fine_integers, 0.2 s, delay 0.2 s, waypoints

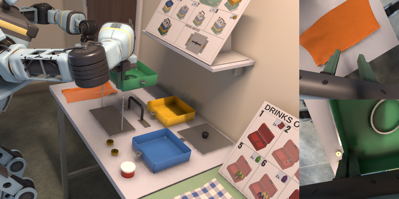R 451 -311 208, 0 0 -100, 100 -1 0, 3. L 479 100 108, -12 -11 -99, -68 74 0, 40. Base. Camera -51 -1208 711, 52 71 -48, 83 -54 9
45055,-31066,20773,22317,22081,66,282,47933,10033,10764,10855,-27805,890,4037,0,0,0

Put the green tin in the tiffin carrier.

41996,-30264,20773,22431,21938,202,0,47913,10047,10826,10782,-27787,889,4037,-23,-13,-2
